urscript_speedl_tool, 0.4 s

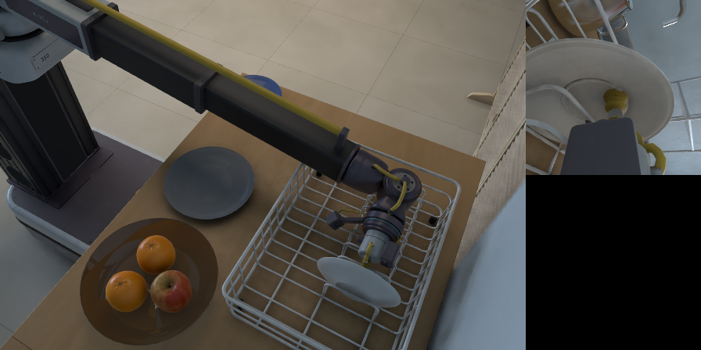R 152 690 298, -48 16 -86, -23 -97 -6, 0. Camera 809, 0 80 61, 100 0 0

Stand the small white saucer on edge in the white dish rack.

speedl(in_tool([0.001, 0.004, -0.032, 0.00, 0.00, 0.00]), a=5)
rq_move(0)
